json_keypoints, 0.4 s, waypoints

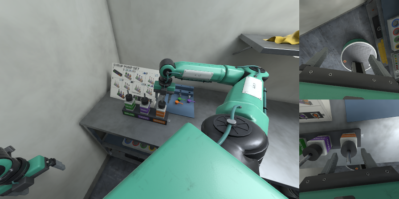R 402 -393 200, 0 0 -100, -78 -63 0, 63. L 436 232 119, 0 0 -100, 0 -100 0, 110. Base. Head -40 44. Camera 117 -53 630, 55 -46 -70, -64 -77 0
{"right": {"points": [402.1, -393.1, 320.3, 434.6, -366.6, 200.4, 369.9, -418.5, 200.2]}, "left": {"points": [436.6, 231.6, 239.1, 436.4, 166.9, 119.0, 436.4, 296.9, 119.3]}, "base": [0.0, 0.0, 0.000], "head": [-0.690, 0.771]}

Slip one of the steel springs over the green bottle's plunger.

{"right": {"points": [406.6, -401.1, 366.1, 438.9, -374.7, 246.2, 374.2, -426.6, 246.0]}, "left": {"points": [436.5, 231.6, 239.2, 436.4, 166.9, 119.0, 436.3, 296.9, 119.4]}, "base": [0.0, 0.1, 0.000]}
